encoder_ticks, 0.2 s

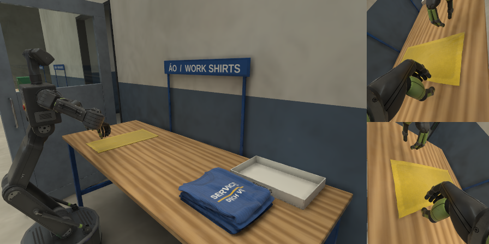R joints 56 60 -83 137 39 -56 35, 342 -119 114, 5 -2 -100, 66 75 1, 25, tips 16 30 123, 21 70 125, 4 70 125, -12 70 122, -27 72 109. L joints 52 65 -78 137 42 -54 31, 339 148 113, 3 3 -100, -68 73 0, 27, tips 15 -27 124, 21 -68 125, 4 -69 125, -13 -70 122, -27 -72 109. Torso joints 472. Base. Camera -161 -1667 619, 61 75 -26, 77 -64 -3
2684,2727,1108,3602,2494,1413,2443,25,16,30,123,21,70,125,4,70,125,-12,70,122,-27,72,109,2637,2789,1159,3609,2525,1434,2399,27,15,-27,124,21,-68,125,4,-69,125,-13,-70,122,-27,-72,109,472,0,0,2048

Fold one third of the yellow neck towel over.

2631,2704,1118,3612,2399,1360,2560,27,16,26,124,21,69,124,4,70,126,-12,70,122,-27,72,109,2584,2759,1167,3621,2421,1384,2527,31,15,-24,124,21,-70,125,3,-70,125,-13,-70,122,-27,-72,109,472,0,0,2048
